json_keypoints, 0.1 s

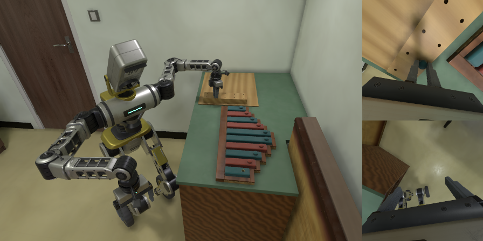R 502 -229 899, 0 0 -100, 0 -100 0, 110. L 63 589 841, 0 0 -100, 93 -37 0, 21. Base. Camera 1030 -365 1652, -66 45 -60, 61 79 -7
{"right": {"points": [502.3, -229.0, 1018.7, 502.3, -164.0, 898.7, 502.2, -294.0, 898.7]}, "left": {"points": [62.9, 588.8, 961.0, 81.8, 581.3, 841.0, 43.9, 596.3, 841.0]}, "base": [0.0, 0.0, 0.000]}

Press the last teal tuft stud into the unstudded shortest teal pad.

{"left": {"points": [62.9, 588.8, 972.0, 72.2, 585.1, 852.0, 53.6, 592.5, 852.0]}, "base": [-0.3, 0.0, 0.000]}
